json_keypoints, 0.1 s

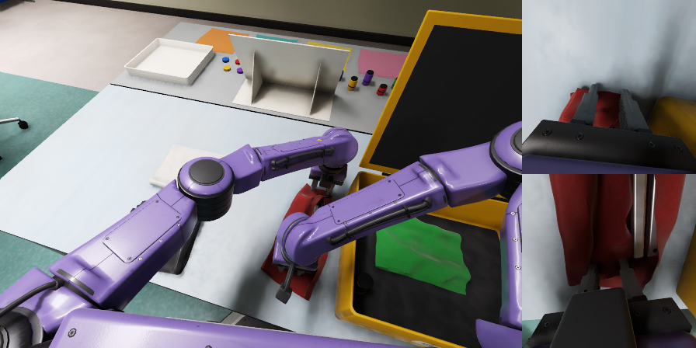R 281 -54 20, 0 0 -100, -10 -100 0, 35. L 532 -144 18, 5 -1 -100, -18 -98 0, 35. Base. Head 6 54. Camera 122 7 643, 58 6 -81, 10 -100 0
{"right": {"points": [280.6, -53.6, 140.0, 283.5, -26.2, 20.0, 278.0, -81.2, 20.0]}, "left": {"points": [526.2, -142.4, 137.4, 527.3, -171.1, 17.7, 537.1, -116.6, 17.5]}, "base": [0.0, 0.0, 0.000], "head": [0.100, 0.950]}

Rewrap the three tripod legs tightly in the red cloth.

{"right": {"points": [280.5, -53.7, 138.1, 283.3, -26.3, 18.1, 277.8, -81.3, 18.2]}, "left": {"points": [526.3, -142.5, 134.2, 527.4, -171.2, 14.5, 537.3, -116.6, 14.3]}}
